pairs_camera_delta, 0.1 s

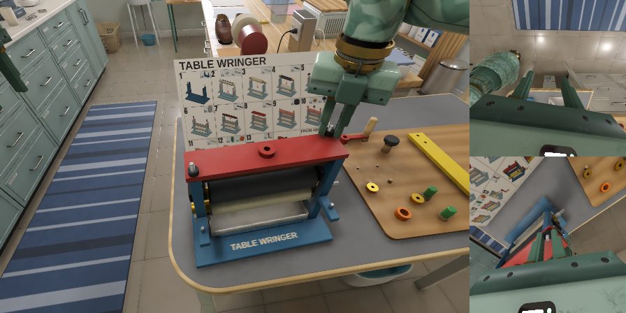R 172 -50 408, -1 70 72, 95 23 -22, 15. L -414 -113 411, -1 71 71, 7 -71 70, 54. Base. Head 7 45. Camera 500, 0 -70 -71

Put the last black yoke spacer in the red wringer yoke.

R: position x=+0 y=+4 z=+4 grip=-15 | L: position x=+0 y=+0 z=+0 | base forward=+0 left=+0 turn_left=+0.0 | head pan=+0.1 tilt=+0.0
